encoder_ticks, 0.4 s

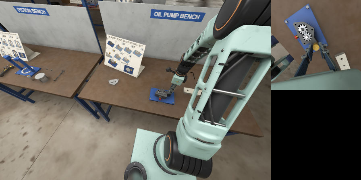R joints 0 27 -5 116 4 37 96, 456 -35 85, -1 0 -100, 97 -23 -1, 26. Torso joints 395. Base. Camera -10 151 671, 56 13 -82, 22 -98 0
2053,2356,1992,3372,2088,2472,3136,26,395,0,0,2048

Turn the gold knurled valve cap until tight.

1940,2366,1860,3372,2182,2473,3643,0,396,0,0,2048
